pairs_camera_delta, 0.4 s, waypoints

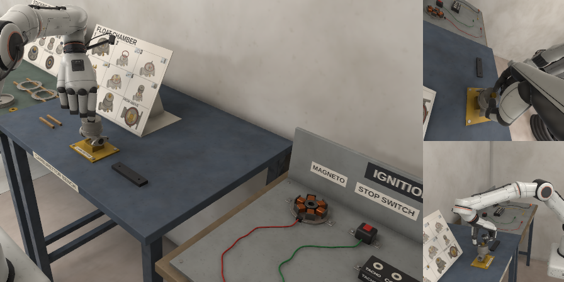R -367 -68 1288, -4 86 51, 29 49 -82, 8, tips 24 45 155, 25 89 157, 9 61 105, -14 57 94, -30 55 84. Camera 717, 4 -86 -51

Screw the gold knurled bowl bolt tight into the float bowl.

position x=-1 y=-1 z=-1 grip=+4 thumb thumb_x=+0 thumb_y=-3 thumb_z=+0 index index_x=-1 index_y=+2 index_z=+0 middle middle_x=+0 middle_y=+0 middle_z=+0 ring ring_x=+0 ring_y=+0 ring_z=+0 little little_x=+0 little_y=+0 little_z=+0
